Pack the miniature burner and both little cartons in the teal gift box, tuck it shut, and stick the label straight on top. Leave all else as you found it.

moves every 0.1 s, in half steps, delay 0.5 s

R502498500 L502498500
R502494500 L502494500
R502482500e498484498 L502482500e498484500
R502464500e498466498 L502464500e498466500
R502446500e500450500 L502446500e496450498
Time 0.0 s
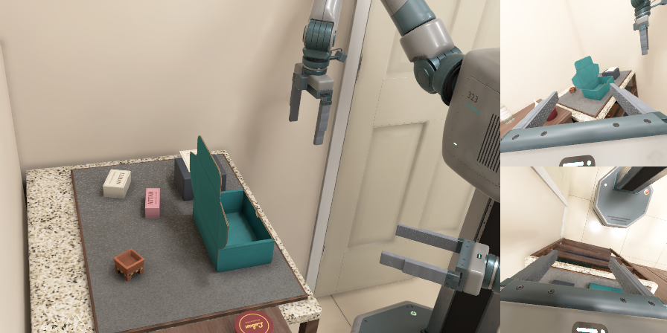C531 R551678592500600500541500409128e575555652 L581671468411507545546518587128e703724446

R502434500e504444502 L504434502e492444493
R502434500e504444504 L502434500e492442493
R502436500e502444502 L502436500e494442496
R502440502e498444500 L502440500e498442498
R502442502e498444498 L502442500e500444500
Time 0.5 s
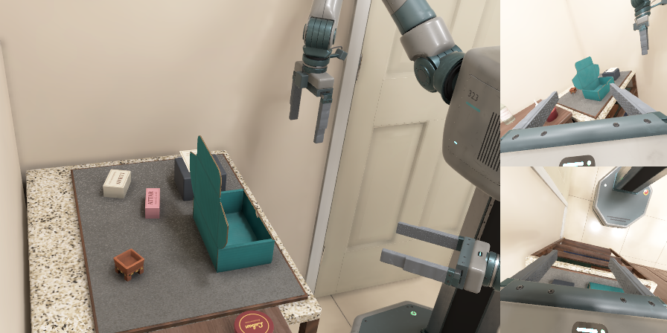C531 R551676592500600500541500409128e575553652 L581668468411507545546518587128e703722445

R502444500e498444498 L502444500e500444500
R502450500e494446496 L502450500e504448506
R502464500e489456491 L502464500e507456511
hold
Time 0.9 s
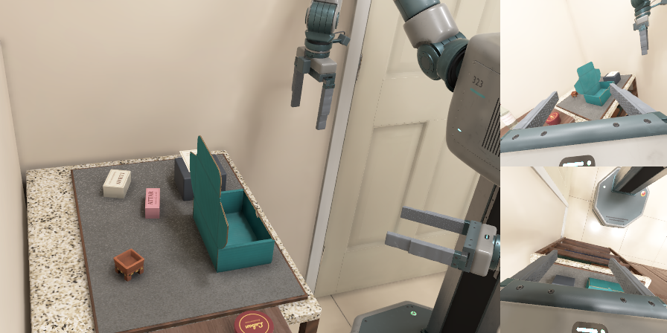C531 R551665592500600500541500409128e576544653 L581658468411507545546518587128e702712445

hold
hold
hold
hold
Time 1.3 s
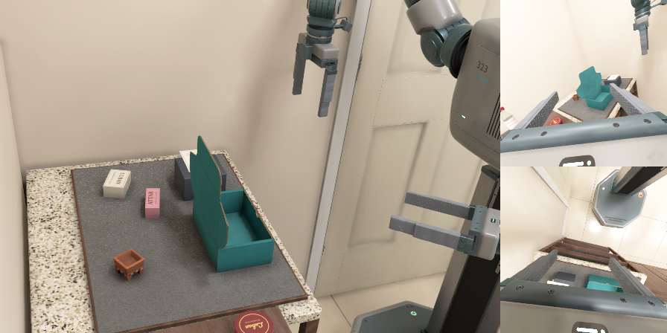C531 R551656592500600500541500409128e576535653 L581649468411507545546518587128e702703445

B504505495
B512514487
B521525478
B528534470
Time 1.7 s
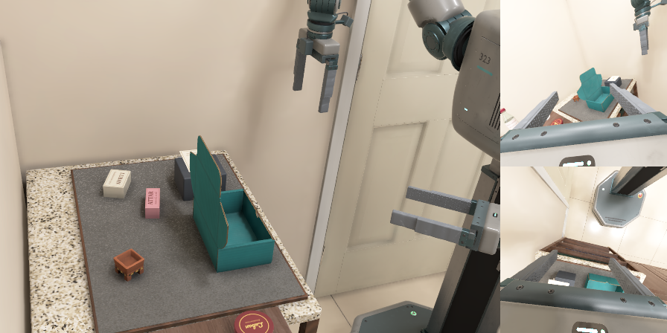C531 R551654592500600500541500409128e575532652 L581647468411507545546518587128e703700446

R501498490 B534541463
B539545459
B541548456
B541548455
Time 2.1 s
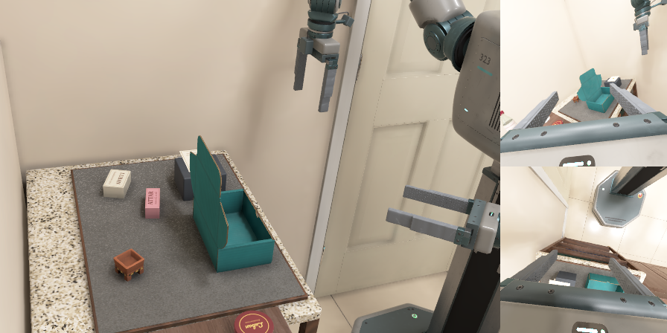C531 R551654592500600499539499408128e576532651 L578646467412507547548518586128e700700442

B540547456
B537543460
L504498502 B532537466
B525529473
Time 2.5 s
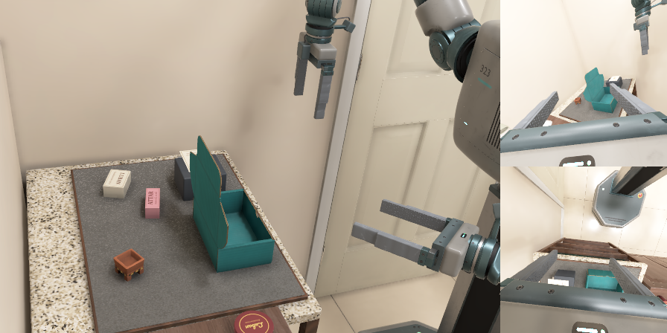C531 R549654583500600500530500405128e580532640 L564647456417507555556518581128e682700420

B517521481
B509511490
hold
hold
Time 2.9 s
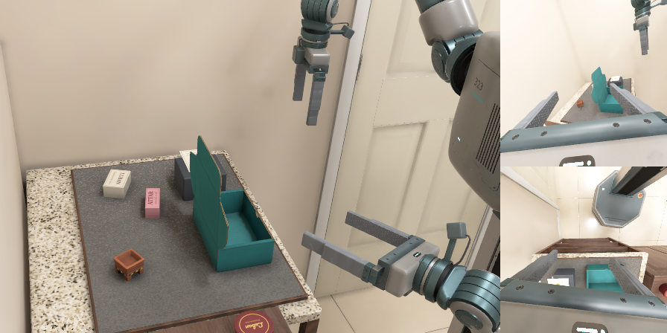C531 R545654574500600500517500401128e584532626 L544647446425507566566518573128e656700395

hold
hold
hold
hold
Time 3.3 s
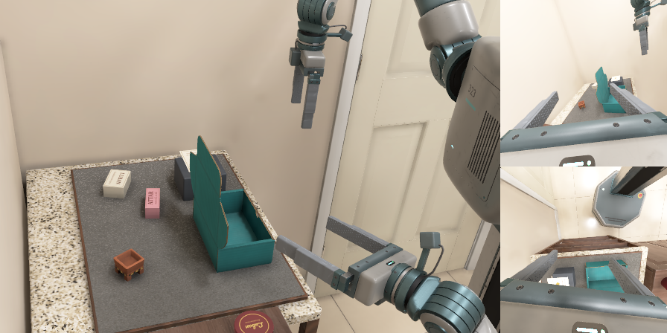C531 R543654569500600500511500401128e585532620 L534647442429507570570518569128e643700384

hold
hold
hold
hold
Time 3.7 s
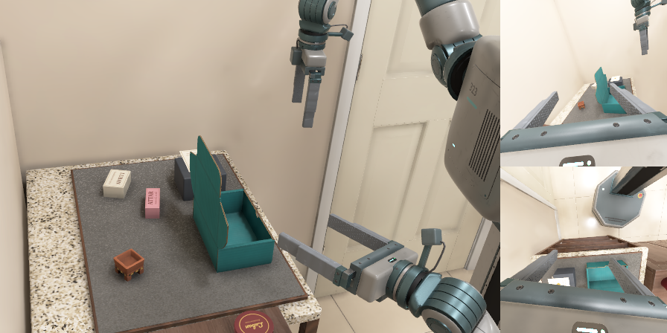C531 R544654570500600500511500401128e585532620 L534647443429507570570518569128e643700385

hold
hold
R502498500
R500498502500500502500
